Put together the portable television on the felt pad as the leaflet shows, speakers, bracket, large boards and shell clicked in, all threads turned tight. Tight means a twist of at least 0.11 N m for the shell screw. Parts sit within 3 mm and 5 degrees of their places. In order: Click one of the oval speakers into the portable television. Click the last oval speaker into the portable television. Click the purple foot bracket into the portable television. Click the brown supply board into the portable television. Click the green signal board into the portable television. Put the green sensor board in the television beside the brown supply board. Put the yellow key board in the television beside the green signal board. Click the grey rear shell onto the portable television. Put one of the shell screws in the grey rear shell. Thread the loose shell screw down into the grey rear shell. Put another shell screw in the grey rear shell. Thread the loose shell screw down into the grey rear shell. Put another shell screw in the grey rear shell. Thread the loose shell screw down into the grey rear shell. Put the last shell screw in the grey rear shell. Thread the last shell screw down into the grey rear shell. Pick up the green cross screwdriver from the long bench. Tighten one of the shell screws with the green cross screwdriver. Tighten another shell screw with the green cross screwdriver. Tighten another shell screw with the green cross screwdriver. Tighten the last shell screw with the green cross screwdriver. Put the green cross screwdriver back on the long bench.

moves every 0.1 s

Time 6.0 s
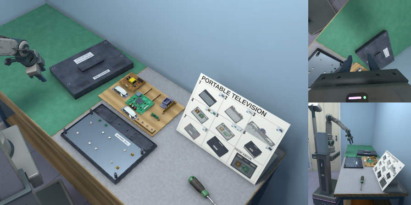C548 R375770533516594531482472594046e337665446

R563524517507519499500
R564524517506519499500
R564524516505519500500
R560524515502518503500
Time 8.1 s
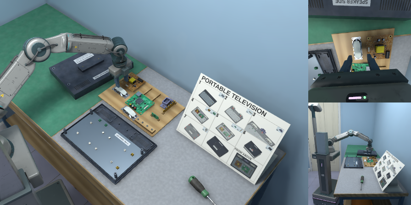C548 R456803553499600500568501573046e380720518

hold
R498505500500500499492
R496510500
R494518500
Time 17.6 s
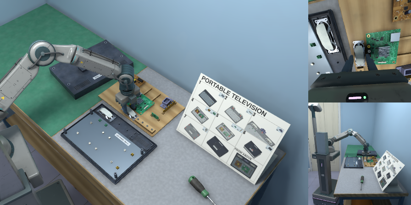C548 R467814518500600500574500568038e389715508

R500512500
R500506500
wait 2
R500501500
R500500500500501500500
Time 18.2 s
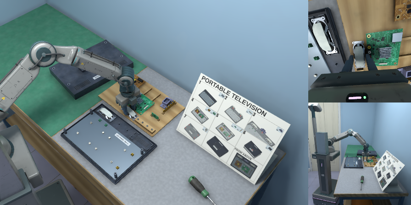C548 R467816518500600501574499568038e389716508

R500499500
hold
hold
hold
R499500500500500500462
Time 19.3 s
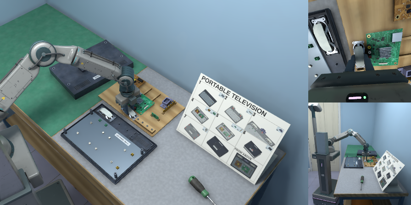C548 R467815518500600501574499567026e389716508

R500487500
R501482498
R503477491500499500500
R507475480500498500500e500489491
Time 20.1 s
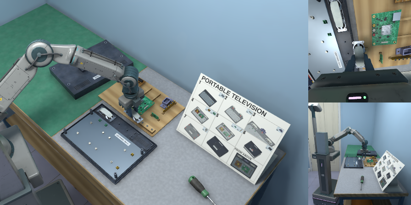C548 R474800499501600501571499571026e392708498

R519506445499496501500e522506477
R518512451499496500500e521509480
R513512463e516508485
R508508477500498499500e510505489
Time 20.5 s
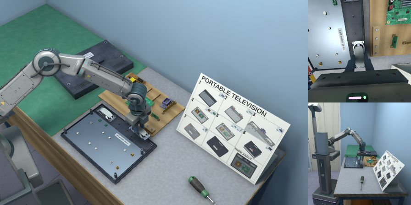C548 R481804479500600500567500574026e401711489

R503504489e504503496
Re502502499
hold
hold
hold
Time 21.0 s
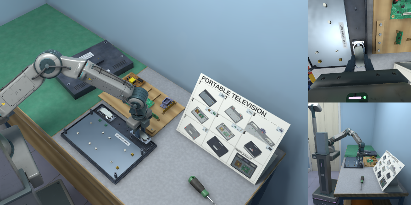C548 R482805477500600500566500575026e402711488

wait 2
R501505499
R501510498500501500500
R501516498
R501517498500501500500
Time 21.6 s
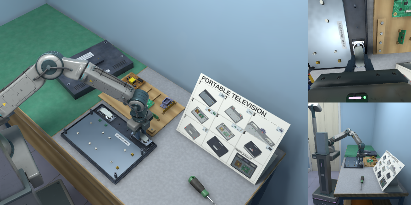C548 R482808476500600500567500574026e403713488

R500516499
R500513499
R500512500
R500513500
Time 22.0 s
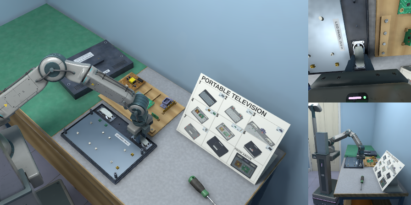C548 R482814476500600500567500574026e405716488

R500513500
R500515500
hold
hold
R500510500
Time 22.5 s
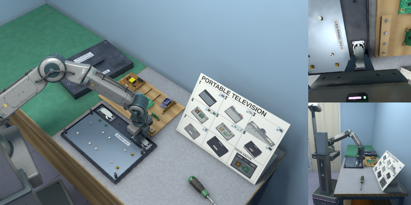C548 R482814476501600500567499574026e405716488

R500506500
R500501500
R500496500
hold
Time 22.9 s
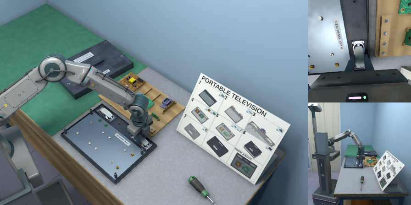C548 R482814476500600500567500574026e404716487

R500495500
hold
hold
R499500500500500500500
hold
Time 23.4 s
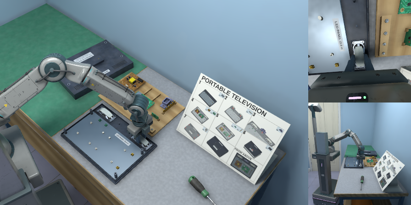C548 R482814476501600500567499574026e404716487

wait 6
R500500500500500500510
R500500500500500500509
hold
hold
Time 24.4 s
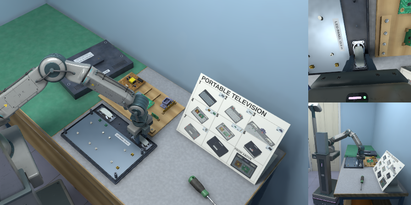C548 R482814476501600500567500574035e405716487

R500499500
R500494500
R500488500500500501500
R500484500
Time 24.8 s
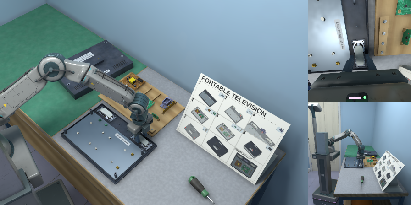C548 R482811476500600500567500574035e404715487

R501482501501502499500
R505481507503506492500
R508482512504509487500
R505489509503507490500e489481494
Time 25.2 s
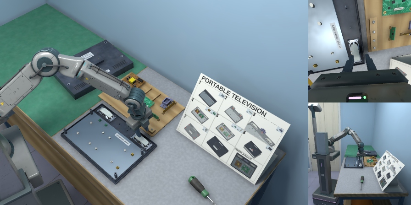C548 R485804479512599504572489568035e400709487

Re498484481
Re504487474
Re504489474
R500500501e504491474
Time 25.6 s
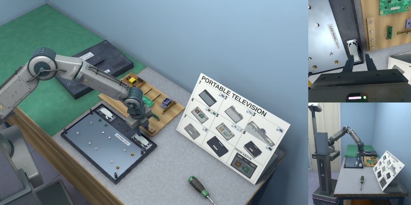C548 R485804479513599504573488567035e400703479

Re504493474
Re505494475
Re504495475
R500499501501500499511e504496475
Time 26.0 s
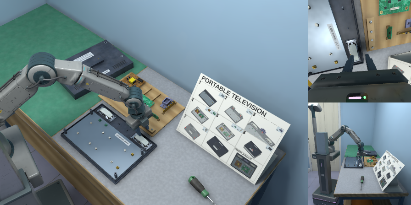C548 R485804479513599504573488567038e402700468

R509496512507508487500e494488481
R519489528515519471500e482478494
R525483540523527463500e481479501
R527482544528529464500
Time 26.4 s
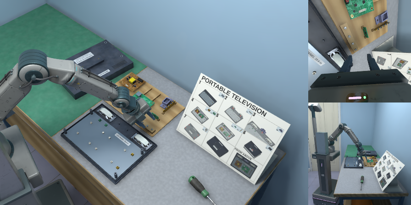C548 R493799491552584517575446538046e397694464

R528487546532530476500
R527493551536530490500
R526502555539528507500
R524511556540526521500
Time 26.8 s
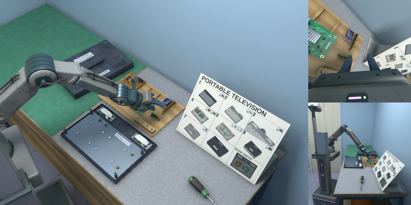C548 R503797512567568529574438475046e402699465

R521517553538522530500
R517520551535519534500
R512517540527514530500
R507512527518509522500
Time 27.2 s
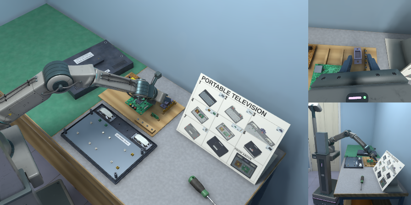C548 R510805531544576547579492439046e410716475

R503505513509504512500
hold
R500500501
hold
hold
